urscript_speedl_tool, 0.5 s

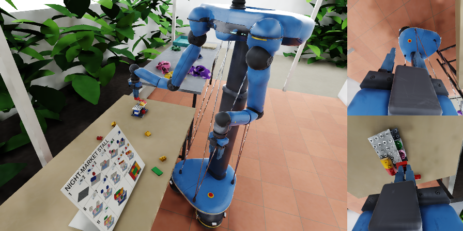R -264 763 1426, 0 100 0, -90 0 43, 9. L 263 753 788, 0 100 0, -58 0 82, 50. Base. Camera 898, 3 55 83, 100 -5 0

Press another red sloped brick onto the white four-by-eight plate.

speedl(in_tool([0.075, -0.102, -0.009, 0.00, 0.01, -0.25]), a=5) # right
rq_move(255) # right
speedl(in_tool([0.000, 0.000, 0.000, 0.00, 0.00, 0.00]), a=5) # left
rq_move(120) # left
set_base([0.000, 0.000, 0.000])
